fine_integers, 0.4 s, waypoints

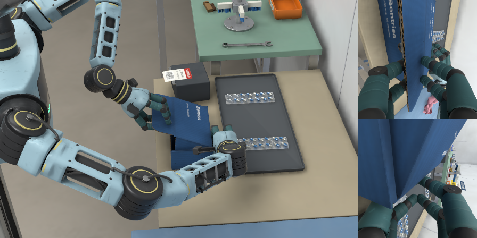R 579 -10 860, 10 90 -42, 5 42 91, 0, tips 18 -4 131, 19 7 131, -19 5 131, -19 -6 131. L 424 25 928, 73 -14 -67, 66 -12 74, 8, tips 19 12 131, 19 -12 131, -19 -12 131, -19 12 131. Base. Camera 227 -1233 1961, 15 76 -63, 98 -21 -3
57889,-987,86046,1485,25949,16503,0,1834,-402,13101,1857,692,13120,-1857,515,13088,-1857,-592,13081,42408,2465,92827,18527,15417,6790,776,1857,1228,13108,1857,-1168,13060,-1857,-1197,13060,-1857,1227,13111,0,0,0

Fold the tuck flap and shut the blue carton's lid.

57875,-999,86023,1480,25932,16511,63,1834,98,12901,1857,-108,12819,-1857,-185,12788,-1857,108,12781,43997,2121,93704,18342,15289,6892,2227,1857,1984,13116,1857,-1987,13071,-1857,-2023,13064,-1857,1877,13116,-80,-54,6
